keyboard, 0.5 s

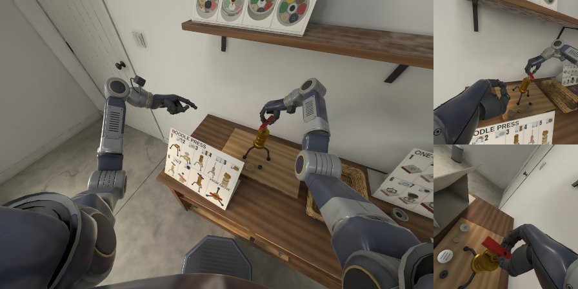R 257 505 547, 0 100 0, -80 1 61, 15, tips 14 31 123, 23 62 125, 6 61 124, -10 43 56, -22 42 51. L -129 394 452, 64 69 -34, -47 0 -88, 0, tips 33 -78 95, 28 -110 122, 5 -40 64, -10 -37 59, -22 -37 55. Base. Head 7 52. Camera 802, 0 79 62, 100 0 0

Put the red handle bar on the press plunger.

R> f7 x15
